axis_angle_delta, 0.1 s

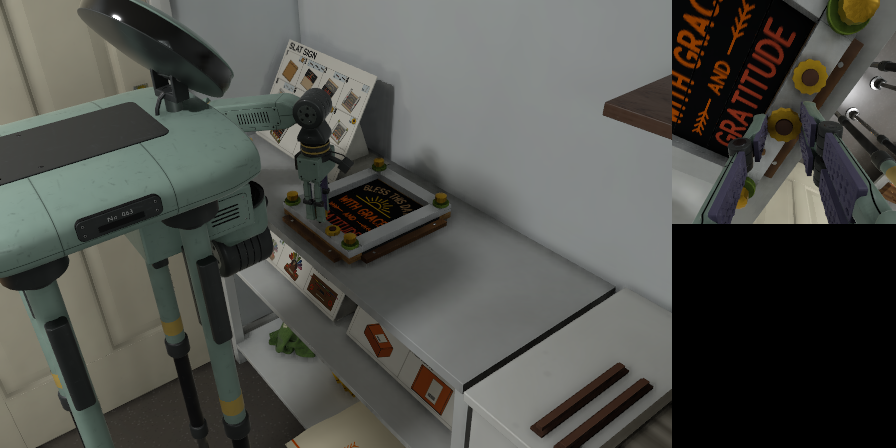R 477 83 74, 0 0 -100, -87 -48 0, 31. Base. Camera -186 -972 848, 46 70 -55, 81 -58 -5

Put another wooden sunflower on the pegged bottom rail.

position: -0.1 0.2 -0.5; rotation: 0.26 0.14 0.96 1.0; gripper: 2.4
base: 0.0 0.0 0.0
